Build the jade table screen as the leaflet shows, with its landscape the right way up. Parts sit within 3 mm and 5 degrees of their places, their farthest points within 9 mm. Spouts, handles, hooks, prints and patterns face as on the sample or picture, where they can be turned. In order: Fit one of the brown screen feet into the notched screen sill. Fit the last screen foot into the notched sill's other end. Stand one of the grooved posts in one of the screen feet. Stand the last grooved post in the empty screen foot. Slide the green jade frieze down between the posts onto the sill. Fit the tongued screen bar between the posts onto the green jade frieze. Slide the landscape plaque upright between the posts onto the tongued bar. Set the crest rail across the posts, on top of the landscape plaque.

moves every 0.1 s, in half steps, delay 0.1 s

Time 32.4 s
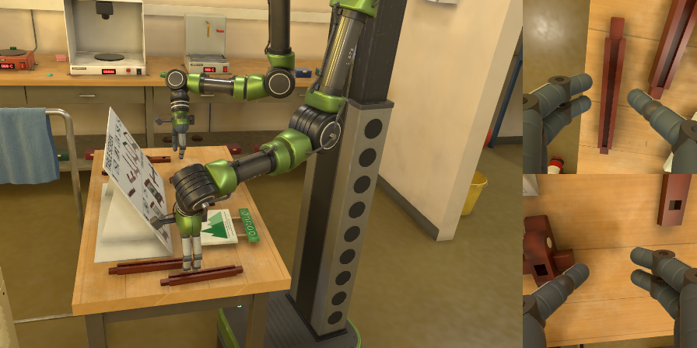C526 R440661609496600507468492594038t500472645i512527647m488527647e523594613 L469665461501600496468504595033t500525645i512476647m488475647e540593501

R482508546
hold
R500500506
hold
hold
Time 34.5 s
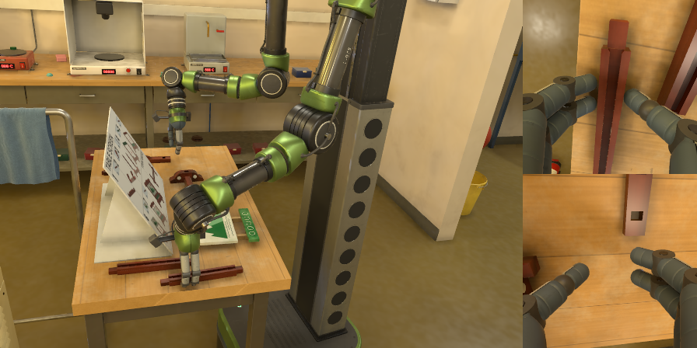C526 R436661617493599512463486592038t500472645i512527647m488527647e518594613 L469676461502600497467504594024t500521645i512480647m488481647e537592498

R492462497527464516500 Lt500496500i500505500m500506500
R490460498527464516500 Lt500501500i500505500m500501499
R489460497527464516500 Lt500494498i500504499m500506498
R489460497529464517500 Lt500483493i500512495m500514494
R488460495529464517500 Lt500473487i500519491m500521491
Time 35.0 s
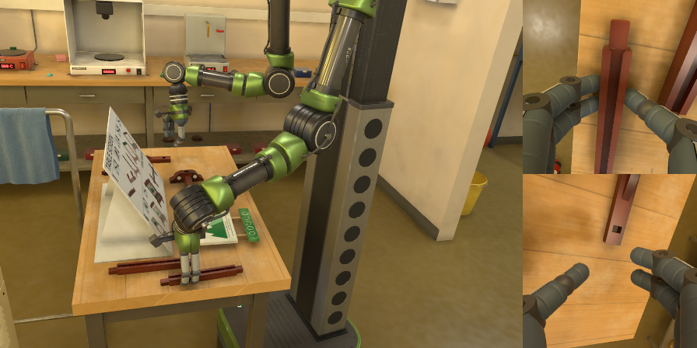C526 R433653617477593527444464575038t500472645i512527647m488527647e522594614 L469676461502600497467504594018t500520645i512484647m488484647e537592498

R488458495529464517500 L501496501t500471485i500521490m500523489
R488458495527464516500 L501476501
R488458495527464516500 L501456501500502503500t500473487
R485458495527464516500 L504442513501508507500
R485458495529464514500 L506442524502514514500
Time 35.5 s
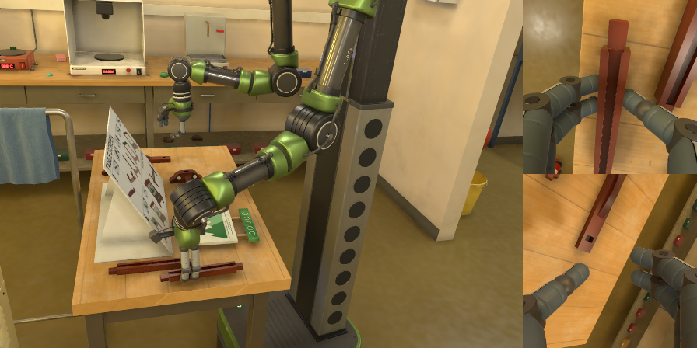C526 R430644616457582537433444548038t500472645i512527647m488527647e527593616 L469672461501600497467503594016t500517644i512485646m488485647e538592499

R483458493529464514500 L509448543503524521500
R484456491530464516500 L507452553503530527500
R482456489530464516500 L505456563503536530500
R482456489529464514500 L499456565503538530500
R481456488530464513500 L492458569504538529500
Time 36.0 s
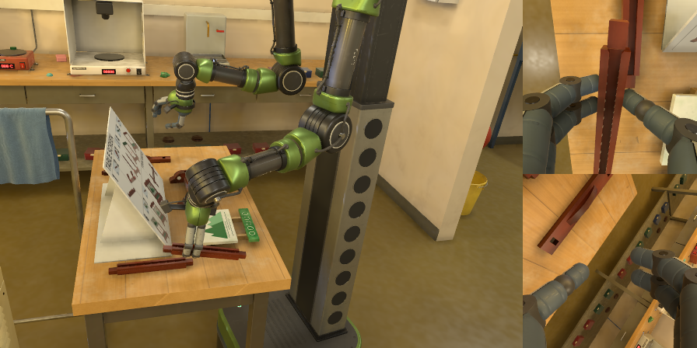C526 R425635614438568539431429516038t500472645i512527647m488527647e530592620 L470662471483599500486498599016t500517644i512485646m488485647e546594506

R480456486530464513500 L486458571503538527500
R480454483532464514500 L479462575503540527500
R480454483530466513500 L473462578503540527500
R481454482530466513500 L466464585503542527500
R481452479532466512500 L460466590501542526500
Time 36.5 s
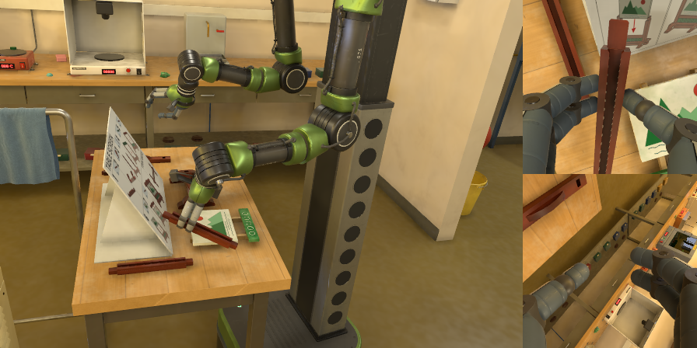C526 R420625611423553535439423481038t500472645i512527647m488527647e531592623 L465653487465593509516496599016t500517644i512485646m488485647e553594512

R481454476533466513500 L454468595501542526500
R480452475533466513500 L451470601504540526500
R479454473533466513500 L449470608507540526500t500474487i500522489
R480452472535466512500 L447472612510540526500
R480452469535468512500 L448472613511540525500
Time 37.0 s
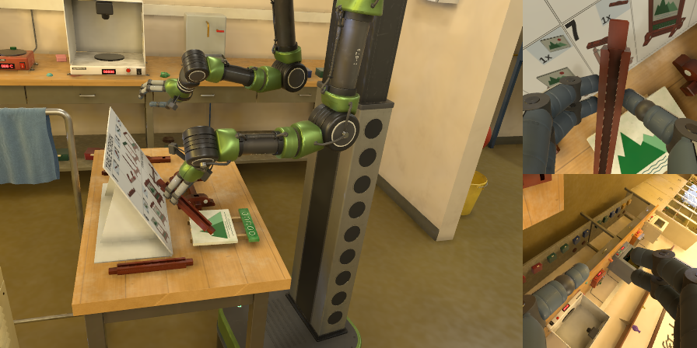C526 R415615605411538524455427449038t500472645i512527647m488527647e530592626 L454647508453585524545500589016t500518644i512485646m488485647e552594512

R481452466535468512500 L451474613514540525500
R481450464535468512500 L456476609519538524500
R482452459535468512500 L459478604524536524500
R484452458536470513500 L465478599528534523500
R484452455536470513500 L471478596530532521500
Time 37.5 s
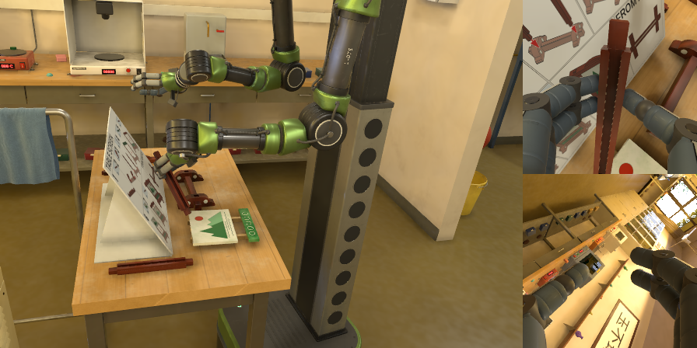C526 R410604597404526511475441423038t500472645i512527647m488527647e529592628 L444641532449572547568500573016t500518644i512485646m488485647e545594511

R484452452538472512500 L476478596531530523500
R486452451538472512500 L483478595533528522500
R486452448538472512500 L492480599534526523500
R487452447539472513500 L502480601536524522500
R487454444539472513500 L513482604537522523500
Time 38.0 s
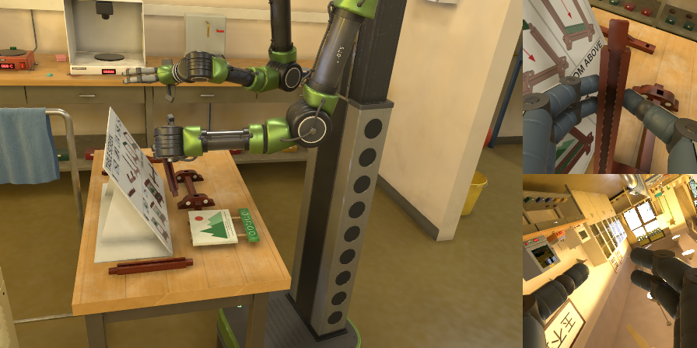C526 R406594586402517496498463407038t500472645i512527647m488527647e526592628 L439637553452549572582498557016t500517644i512485646m488485647e536593511

R489454443539474513500 L521482605538520522500
R489456440539474513500 L528482604540520523500
R492456437540474512500 L534482601538520522500
R492458434542476514500 L540486593537518520500
R494458436542476514500 L542492583534516517500
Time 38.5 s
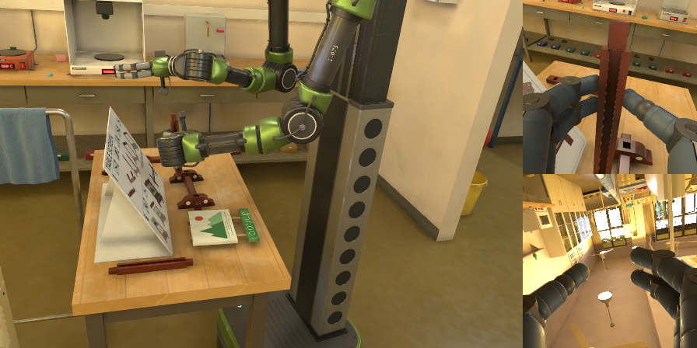C526 R404584573403512481518493402038t500472645i512527647m488527647e522593626 L444632576458519589590498543016t500518644i512485646m488485647e532592514

R494458433540476515500 L536508561529512514500
R495458432540476515500 L525520540519508510500
R497460430540478515500 L515520519
R497460428540478515500
R498462426542478516500
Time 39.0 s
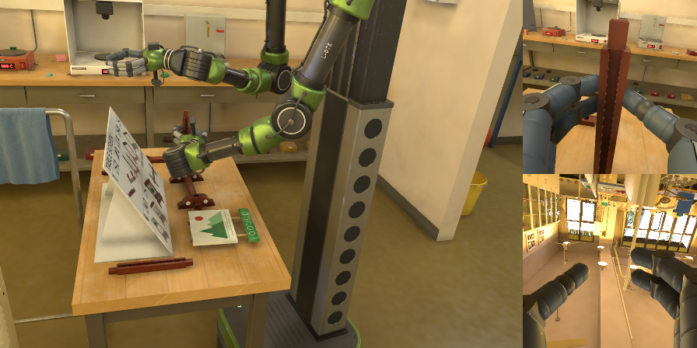C526 R402576558406510468534525409038t500472645i512527647m488527647e518594623 L450634587464500593593499536016t500518644i512485646m488485647e527590517

R500462425540478518500
R501462424540480518500
R501464424540480518500
R501466424540480518500
R500468425540480518500
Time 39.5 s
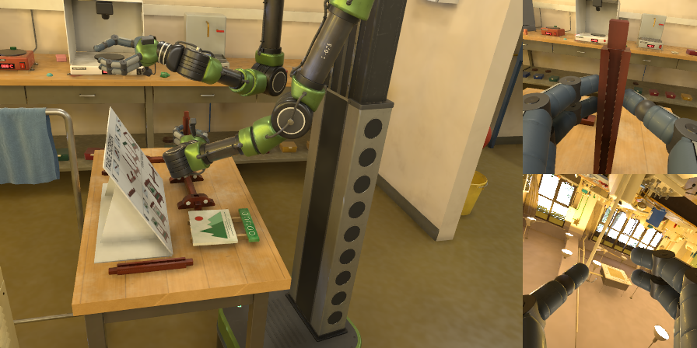C526 R401568542410510457541555427038t500472645i512527647m488527647e513594617 L450634587464501593593499536016t500518644i512485646m488485647e527590517

R502470431536482516500
R502474442532486514500
R502484463519490510500
hold
hold
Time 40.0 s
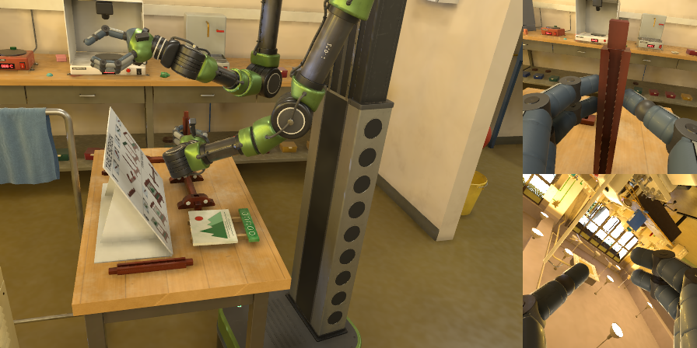C526 R401563529414512450542573446038t500472645i512527647m488527647e508594612 L450634587464501593593499536016t500518644i512485646m488485647e527590517

R504498502
R504498502500500500500 Lt500475488m500524489
hold
hold
L503506500499498501500
L504512502499496501500
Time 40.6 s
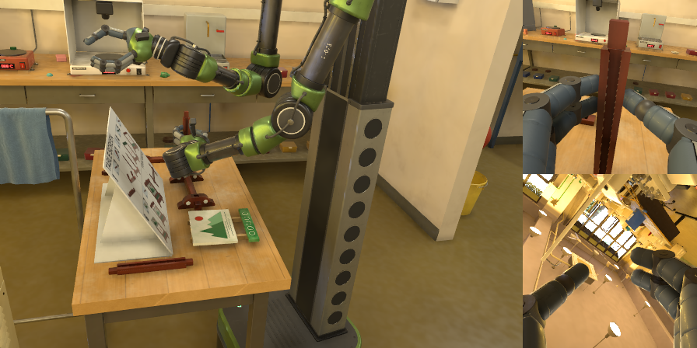C526 R401563529414512450542574447038t500472645i512527647m488527647e508594612 L450634587464501593593499536016t500518644i512485646m488485647e527590517

L505514503
L504506502499498501500
hold
hold
hold
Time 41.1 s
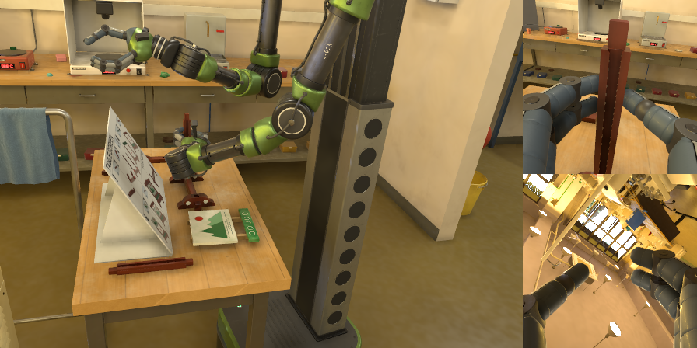C526 R401563529414512450542574447038t500472645i512527647m488527647e508594612 L450636587462501593593500538016t500518644i512485646m488485647e528590517

L501502501
L501504501500498500500
L501510501
L503514500
L503516500
L503518500
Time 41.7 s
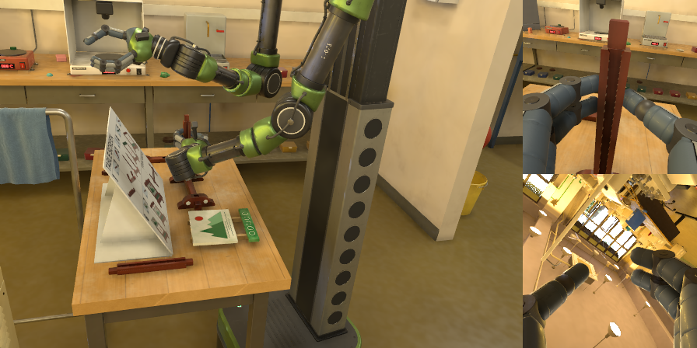C526 R401563529414512450542574447038t500472645i512527647m488527647e508594612 L450638587462501592592500538016t500518644i512485646m488485647e527590518

L503522500
L503524500
L503526500
L503528500
L503528500
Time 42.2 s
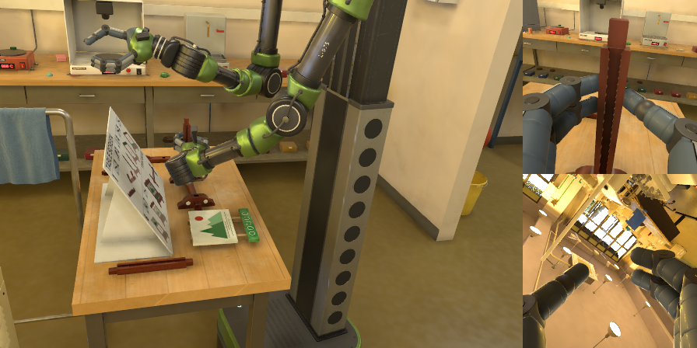C526 R401563529414512450542574447038t500472645i512527647m488527647e508594612 L450641587462501592592500538016t500518644i512485646m488485647e523589518

L503526500
Lt500473486i500521490m500523489
L503514500
L503502500
L504494502
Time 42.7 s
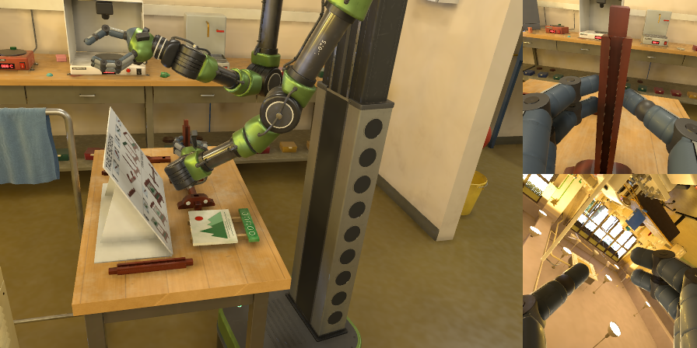C526 R402563529414512450542574447038t500472645i512527647m488527647e508594612 L450644587462500592592500538016t500518644i512485646m488485647e519588519

L504494502
L504494502
hold
hold
hold
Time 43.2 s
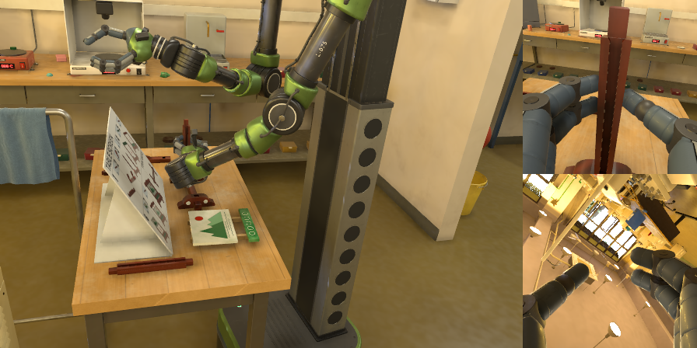C526 R401563529414512450542574447038t500472645i512527647m488527647e508594612 L450643587462502592592500538016t500517644i512485646m488485647e522589518

hold
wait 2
R512512505507494502500 L500498500t500486495i500511496m500512496
R524526508514486504500 Lt500501500i500501500m500501500
R537544515524478506500 L500498500t500502500i500499500m500499500
R544552517531472507500 L503496497t500502500i500498500m500498500
